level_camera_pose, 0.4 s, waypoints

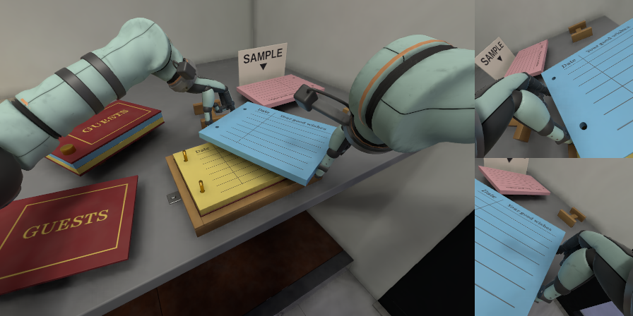R 146 236 285, -26 94 22, 64 0 77, 48, tips 8 -2 104, 10 81 106, 5 36 61. L -39 237 429, 26 94 -21, -61 0 -79, 48, tips 8 2 105, 10 -81 106, 5 -36 61. Base. Head 6 16. Camera 310, -3 63 78, 100 4 0
R536559321474594522564500577048t500500500i500500500m500500500 L490559357526594479439500421048t500500500i500500500m500500500 B500500500 E500500

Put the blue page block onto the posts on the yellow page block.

R536559322474594522564500577049t505499500i503503499m499500501 L491559357527594479438500422050t505501500i503498500 B496493521 E500501
